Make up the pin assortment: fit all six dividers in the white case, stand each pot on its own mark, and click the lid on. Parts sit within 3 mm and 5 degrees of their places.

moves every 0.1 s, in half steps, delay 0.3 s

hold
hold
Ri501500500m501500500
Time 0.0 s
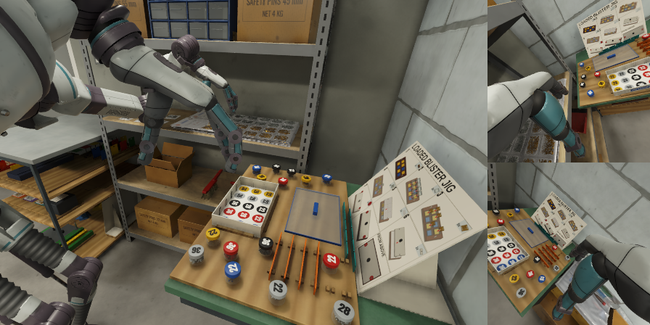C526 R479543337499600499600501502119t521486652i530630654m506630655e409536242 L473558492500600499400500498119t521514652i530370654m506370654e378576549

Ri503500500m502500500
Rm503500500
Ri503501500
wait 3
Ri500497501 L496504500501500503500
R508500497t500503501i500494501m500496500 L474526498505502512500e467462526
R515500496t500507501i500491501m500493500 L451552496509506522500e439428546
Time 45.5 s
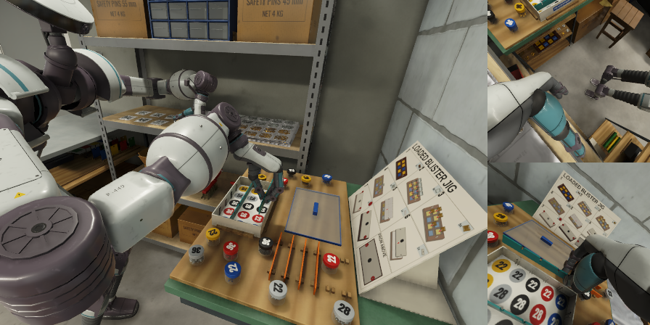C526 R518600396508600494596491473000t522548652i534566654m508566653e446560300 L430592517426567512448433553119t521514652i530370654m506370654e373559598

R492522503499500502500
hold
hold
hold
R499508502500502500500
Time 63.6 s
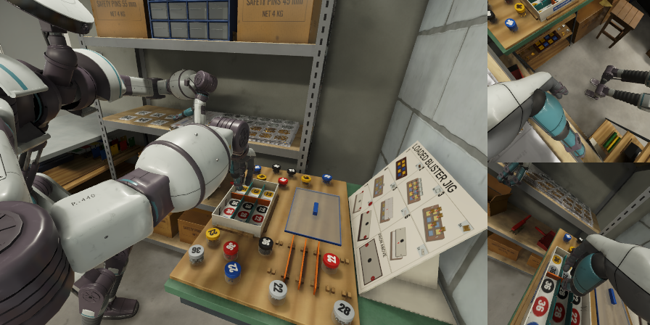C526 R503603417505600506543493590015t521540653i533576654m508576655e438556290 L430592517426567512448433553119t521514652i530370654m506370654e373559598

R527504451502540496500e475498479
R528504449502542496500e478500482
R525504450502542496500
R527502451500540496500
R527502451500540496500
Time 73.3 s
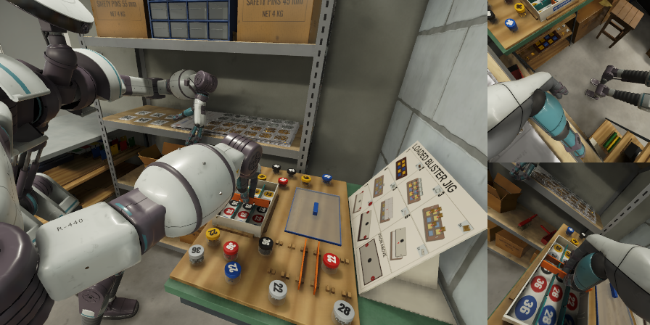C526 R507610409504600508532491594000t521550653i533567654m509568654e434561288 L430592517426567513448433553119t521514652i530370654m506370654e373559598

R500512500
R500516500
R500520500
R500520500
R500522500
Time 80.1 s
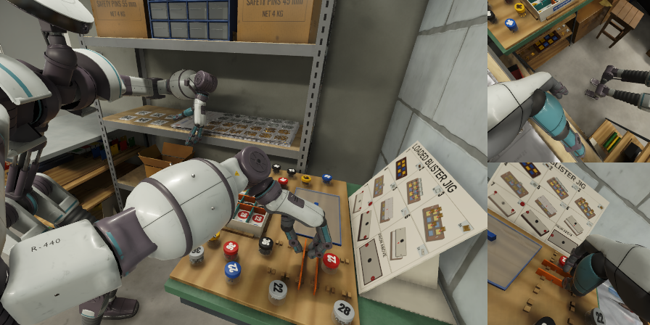C526 R542612356516598494593483469012t522543652i533575654m509576653e428563284 L430592517426567513448433553119t521514652i530370654m506370654e373559598

Rt500505499m500498500
Rt499500500
Rt500499501i500499500
Rt500497501i501500500m500500501
Rt500503500i500498500m500498500
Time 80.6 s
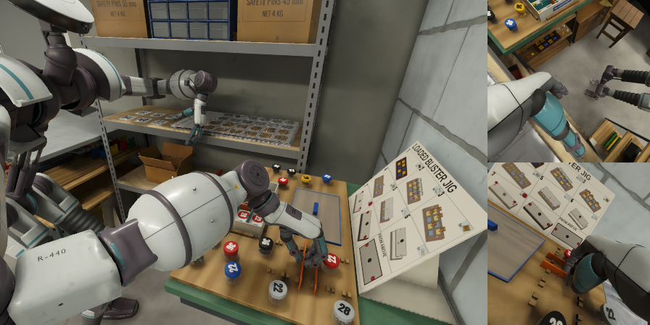C526 R542619356516598494593483469001t522551650i533572653m508572652e427566284 L430592517426567513448433553119t521514652i530370654m506370654e373559598

Rt501511496i499495498m500495498
Rt502517494i499492497m500492496
Rt502515494i499492497
Ri499492498m499492497
hold
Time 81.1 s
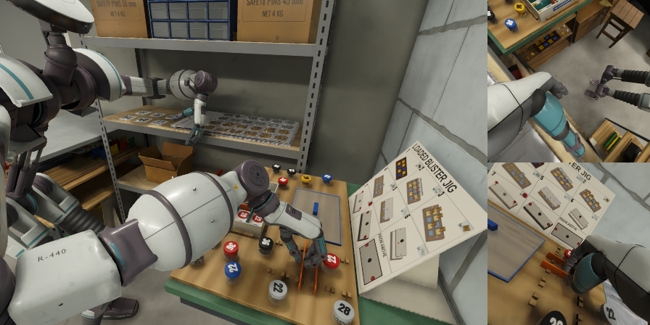C526 R542619356516598494593483469000t522551651i533571653m509571653e427566284 L430592517426567513448433553119t521514652i530370654m506370654e373559598

hold
Rt502515494i499491497
hold
R500496500
R500474500
R500448500
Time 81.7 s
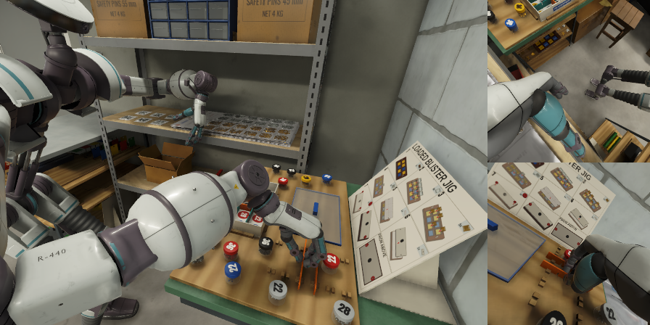C526 R542619356516598494593483469000t522551651i533569654m508570653e427566284 L430592517426567513448433553119t521514652i530370654m506370654e373559598

R496424503500496500500e504468493
R491420509500490500500e499464488
R480434517499478502500e490468484
R471460526500468504500e481476479
R468480529500462504500
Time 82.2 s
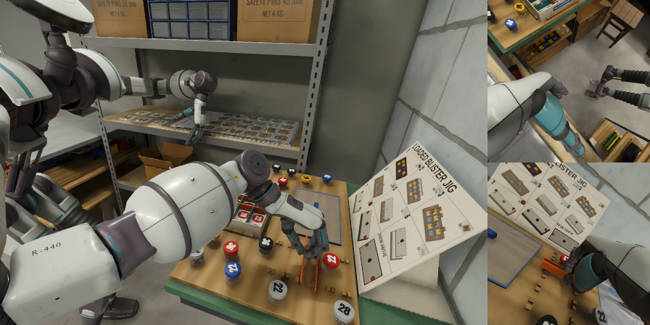C526 R542611356517598494594482469000t522551651i534569654m508570653e428563283 L430592517426567513448433553119t521514652i530370654m506370654e373559598

R469492531500460504500
R467498530502458505500
R468500533502458505500
R466500532502458505500
R466502532502458505500
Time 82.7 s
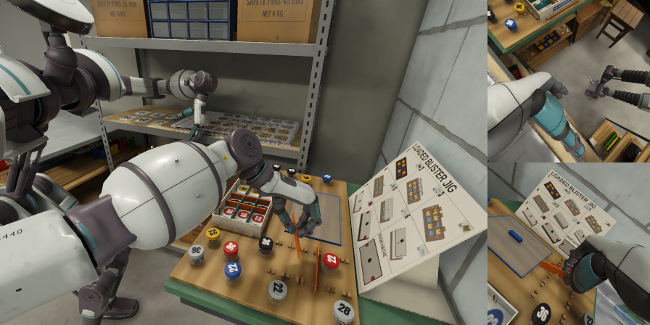C526 R535601362515599497599485495000t522551651i534569654m508570653e424557279 L430592517426567512448433553119t521514652i530370654m506370654e373559598

R466502532502458505500e486488488
R468502533502458505500e491486491
R468500533503458504500
R468500533502458505500
R468500533500460504500
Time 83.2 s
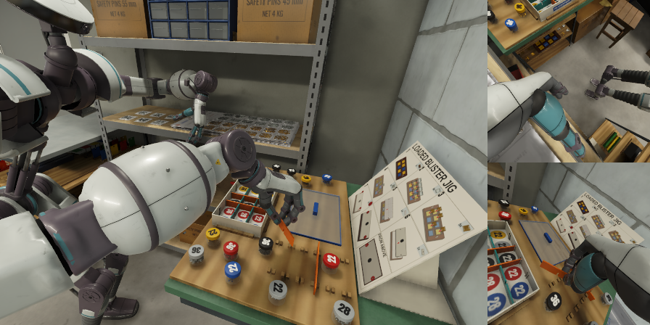C526 R527601371511599503595489530000t522551651i534569654m508570653e419555276 L430592517426567512448433553119t521514652i530370654m506370654e373559598

R468500533500460504500
R466502532502458505500
R468502533502458505500
R468502533502458505500
R468502533499458506500
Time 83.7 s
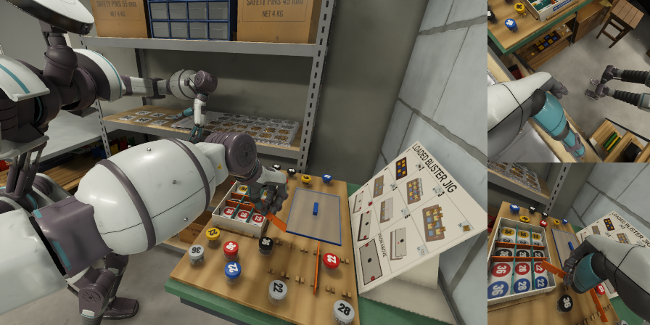C526 R518600380507600506578491561000t522551651i534569654m508570653e419553275 L430592517426567513448433553119t521514652i530370654m506370654e373559598

R468502533499460506500e521502515
R466504537501460507500e521504515
R463508538502464505500
R461516538500468504500
R469524531499480502500
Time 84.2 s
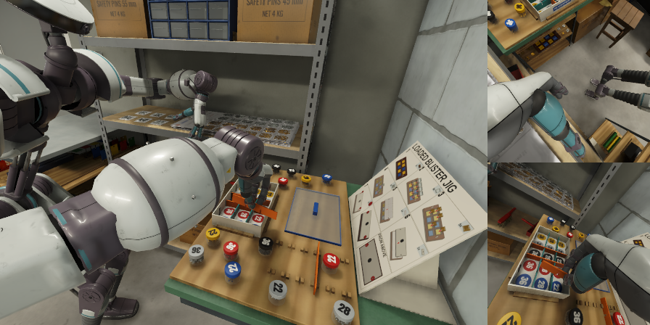C526 R510601388500600507552494585000t522551651i534569654m508570653e423555278 L430592517426567513448433553119t521514652i530370654m506370654e373559598

R479528519
R492522507t502516494i498491496
hold
hold
hold
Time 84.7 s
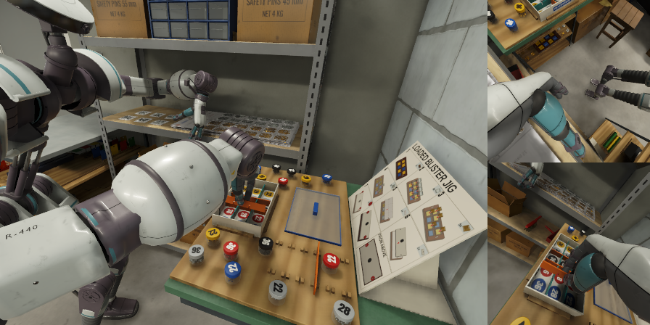C526 R502605396497600507532495595000t522551651i534569654m508570653e427557281 L430592517426567513448433553119t521514652i530370654m506370654e373559598

R500504500502504501500
R500508500503508499500
R498514499
R500516500
R504512497
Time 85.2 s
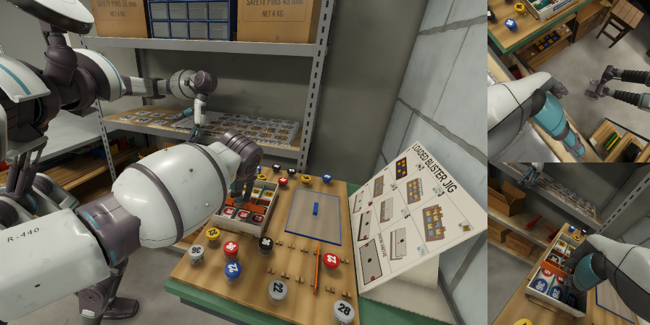C526 R502606397496600507533494594000t522551651i534569653m508570653e426558281 L430592517426567512448433553119t521514652i530370654m506370654e373559598

R508506497
hold
hold
R500502500499500497500
R499504502499500493500
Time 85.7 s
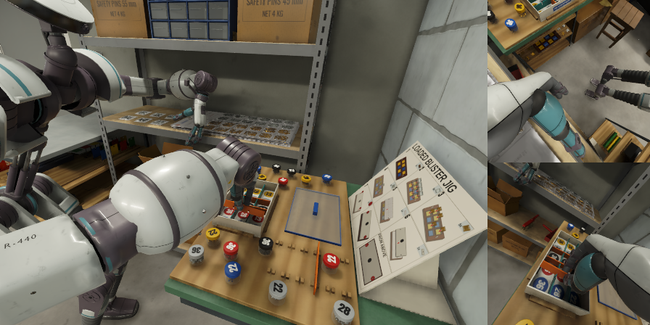C526 R502609396497600508536493593000t522551651i534569653m508570653e425559281 L430592517426567513448433553119t521514652i530370654m506370654e373559598

R497506501497500492500
R497504501497500492500
R498504499498500495500
R500502500
hold
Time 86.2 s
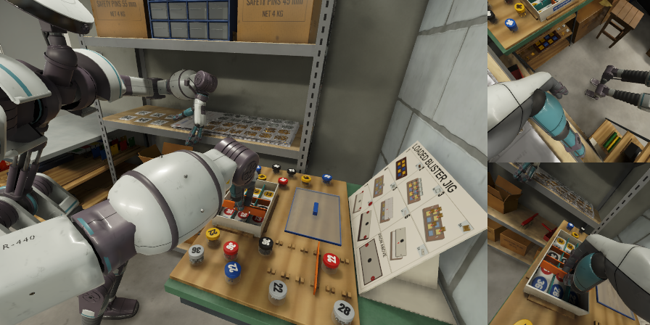C526 R502610396500600507535493593000t522551651i534569653m508570653e425560280 L430592517426567513448433553119t521514652i530370654m506370654e373559598

hold
hold
R498502499
R498506499499500497500
R498510499
R500514500e500498500
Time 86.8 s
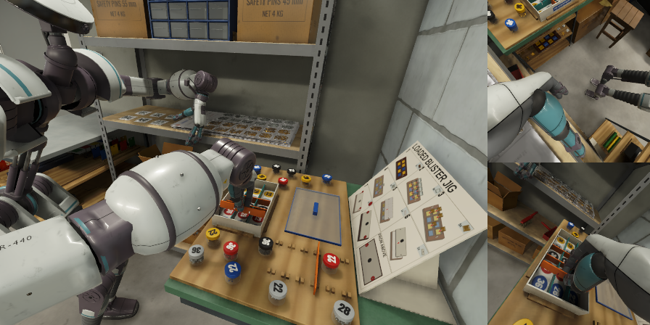C526 R502610396503600506535493593000t522551651i534569653m508570653e424560280 L430592517426567513448433553119t521514652i530370654m506370654e373559598

R500518500
R500520500
R500524500
R500528500
R500530500
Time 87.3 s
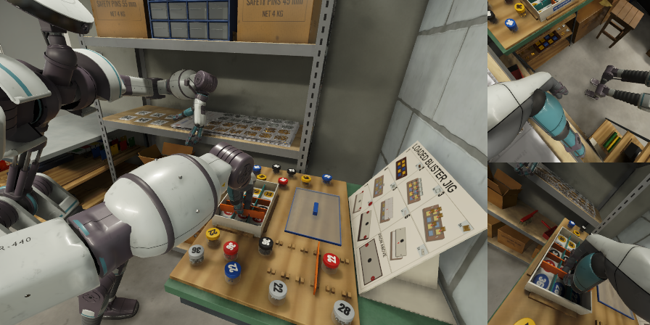C526 R502613396504600506535493593000t522551651i534569653m508570653e424560280 L430592517427567513448433553119t521514652i530370654m506370654e373559598

R502526501
hold
R502514501
hold
hold
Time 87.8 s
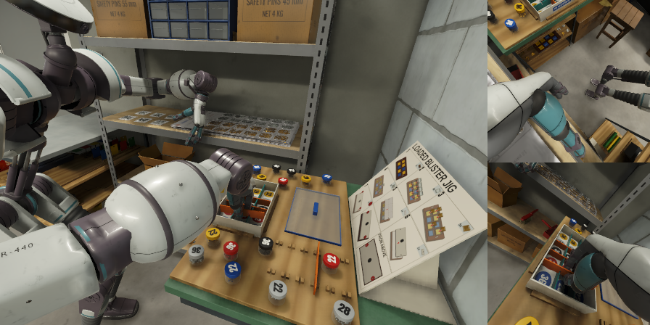C526 R502617396504600506535493593000t522551651i534569653m508569653e423561280 L430592517427567513448433553119t521514652i530370654m506370654e373559598

R498494499503498486500
R496478498504496475500
R496466500503498477500
R498464499
R500476500
hold
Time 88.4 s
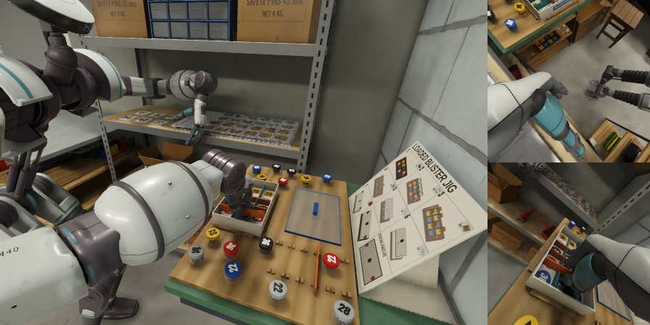C526 R502615396514599507533488594000t523551651i534569653m508570653e421561278 L430592517426567512448433553119t521514652i530370654m506370654e373559598

hold
hold
hold
R499504502
R501510503
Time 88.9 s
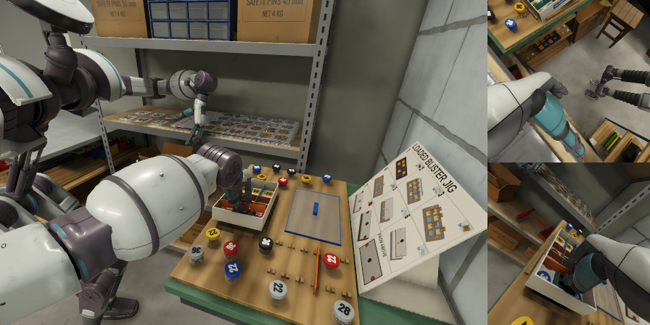C526 R502611396517598507533487594000t523551651i534569653m508570654e419560277 L430592517426567513448433553119t521514652i530370654m506370654e373559598

R501514503
R499512502
R497512501e502496501
R497512501
R500510500500500500500
R500510500
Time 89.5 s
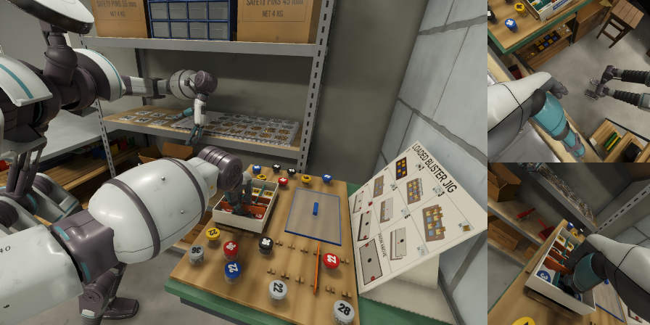C526 R502613396516598508533487594000t523551651i534569653m508570653e420561277 L430592517426567513448433553119t521514652i530370654m506370654e373559598

R500508500
R500508500
R500504500
hold
hold
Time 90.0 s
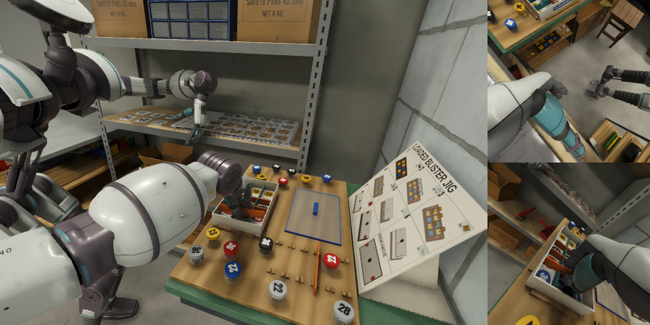C526 R502616396516598508533487594000t523551651i534569653m508570653e419561277 L430592517426567513448433553119t521514652i530370654m506370654e373559598

Rt500508497i499495498m500496498
Rt500501500i500499500m500499500
Rt500499500i500501500m500501500
R502500501
R502496501499500502500t500499500i500501500m500501500
R502492501498500504500i500501500m500502500
R503486504496500504500t500498500i500503500m500503500
R507486504496500504500i500502500m500502500
R521486499496500504500i500501500
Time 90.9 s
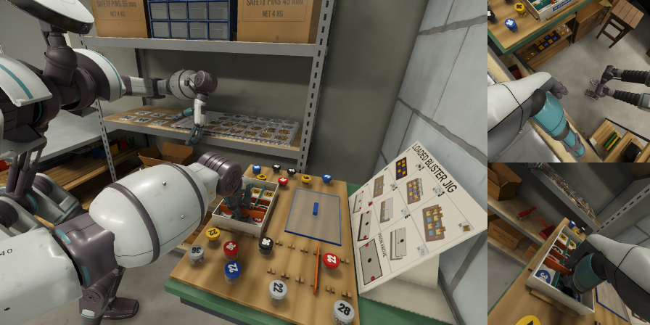C526 R502616396516598507533488594002t522549652i534571653m508571654e420561277 L430592517426567513448433553119t521514652i530370654m506370654e373559598

R536490491495500506500t500500499i500499500
R547494487496500504500
R547498486
R538500487497502501500t500501500i500499500
R527500491
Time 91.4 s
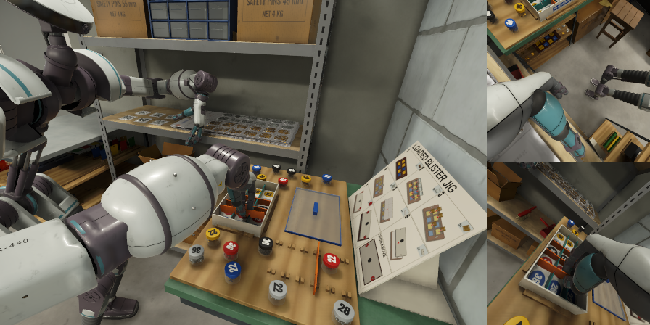C526 R506613396512599504533492594006t522547652i534573653m508573654e424560280 L430592517427567513448433553119t521514652i530370654m506370654e373559598

R513500497500500500500
R505500498t500502500
hold
hold
Rt499495501i500500501m501498501
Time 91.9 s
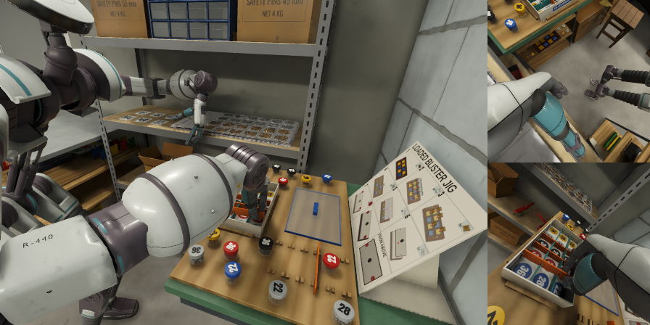C526 R514613393510599502534494594006t522546652i534571653m508573654e428560283 L430592517427567513448433553119t521514652i530370654m506370654e373559598

Ri500498501m501497501
Rt499495501m500496500
Ri500496500m500495500
Ri500495500m500495500
Rm500495500
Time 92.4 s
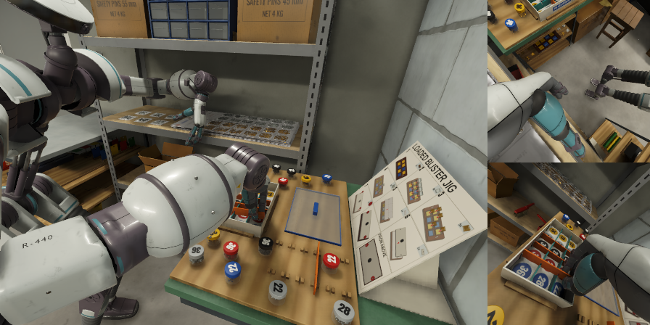C526 R514613393510599503533494594008t522543653i534571654m509571655e428560283 L430592517426567513448433553119t521514652i530370654m506370654e373559598

Rt500503500i499499500m500499500
Rt501512497i498496498m499496497
Rt502521493i498492496m499492495
Rt503526489i498488494m499489493
Rt503524490i498489495m499489494
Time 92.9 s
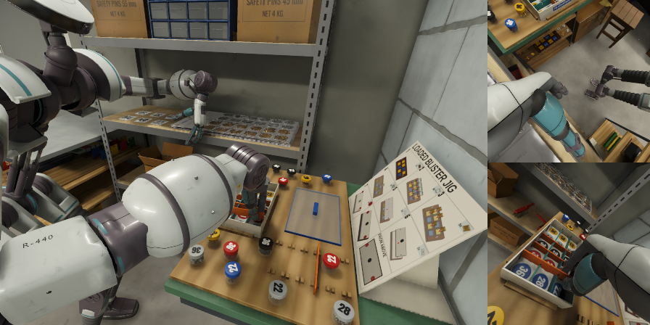C526 R514613393510599503533494594003t522543653i534566655m509566655e428560283 L430592517426567513448433553119t521514652i530370654m506370654e373559598

Ri497488495m498488494
hold
hold
Rt503523491
R501498503
R503500504500498500500
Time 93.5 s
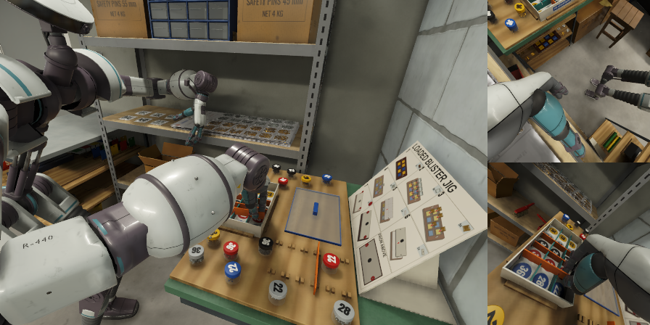C526 R514613393510599502533494594000t522547652i533565654m508565653e427560283 L430592517426567513448433553119t521514652i530370654m506370654e373559598

R503500504
R502500505500498500500
R504502506500498500500
hold
R502502505500498500500
hold
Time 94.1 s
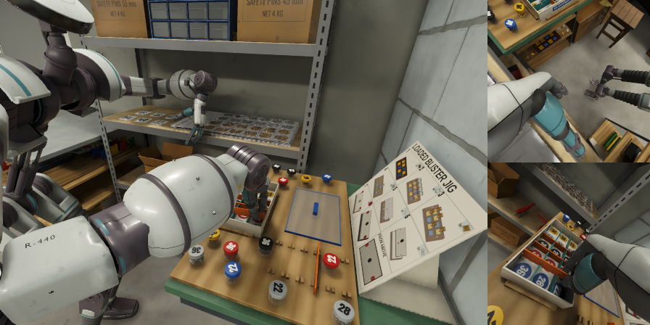C526 R514613393510599502532494594000t521547652i533564653m507564653e428561283 L430592517427567513448433553119t521514652i530370654m506370654e373559598

hold
R504502506t503527489i497488495
R503502508t503529487i497487494m500488493
R504502509t503530487
R504504511
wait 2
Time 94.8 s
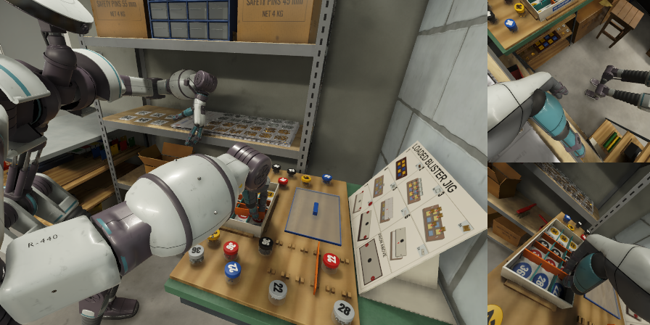C526 R514613393510599502531495595000t521546652i532564653m508563653e429561283 L430591517427567513448433553119t521514652i530370654m506370654e373559598

hold
R504504511
R503504513
R503504513
R502504514
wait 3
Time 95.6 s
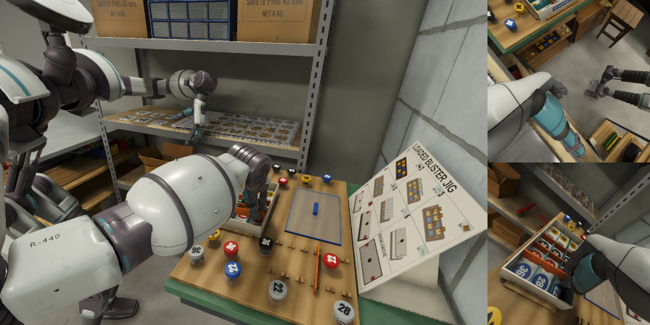C526 R514613394510599502531495595000t521546652i532563653m508563653e429561284 L430591517427567513448433553119t521514652i530370654m506370654e373559598

hold
hold
R501502503
R500504500
R498504499e497494496
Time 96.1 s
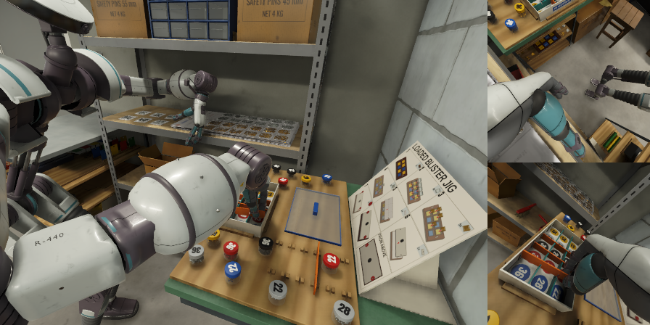C526 R514613395510599502531495595000t521546652i532563653m508564653e429561284 L430592517426567513448433553119t521514652i530370654m506370654e373559598

R499506497501500503500
R499508497
R501512498502500505500t502529487
R501510498
R501506498503500504500
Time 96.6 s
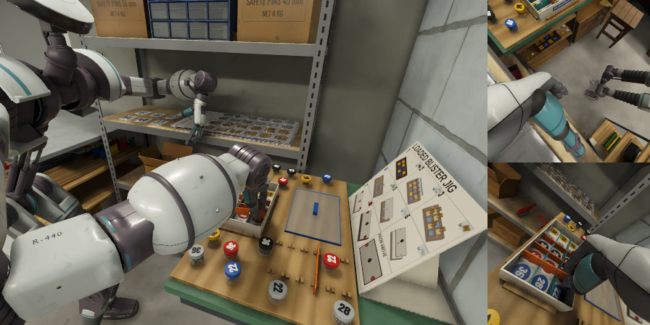C526 R514614395510599502531495595000t521547652i532564653m508564653e429560284 L430592518426567512448433553119t521514652i530370654m506370654e372559598

R500502500
hold
hold
R500504500501500503500t502526489i498488495m500489494
R500508500501500507500t502524490i498489495
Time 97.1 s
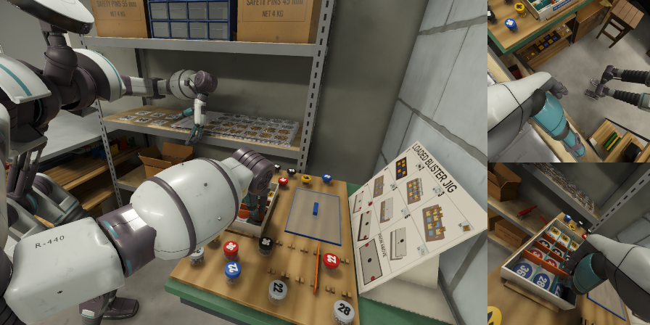C526 R514615394507600504531494595000t521547652i532564653m508564653e429561284 L430592517426567513448433553119t521514652i530370654m506370654e373559598

R503510499503500508500t501523491i499490496m500491495
R503510499503500508500t501521492m499491496
R501510498i498491496m498492496
R500512500t500520492
R500512500i498491496m499492496
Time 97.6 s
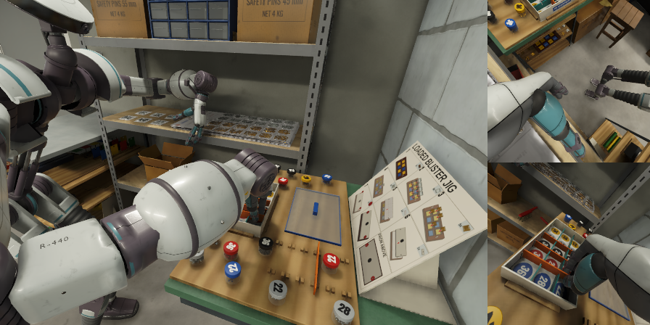C526 R514617394503600505531494595000t521547652i532564653m509564653e430562285 L430592517426567513448433553119t521514652i530370654m506370654e373559598

R500512500t501519493
hold
hold
hold
Rt500515495i498494498m499494497
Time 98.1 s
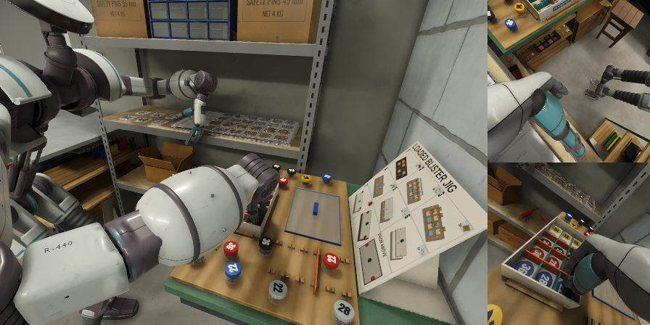C526 R514619394501600506532494595000t521547652i533565653m509565653e430563285 L430592517427567513448433553119t521514652i530370654m506370654e373559598

Rt500505498i499498499m500498499
Rt500499500i500501500m500501500
hold
Ri500501500m500501500
Rt500499500i500501500m500501500
Rt500497500i500503500m500503500
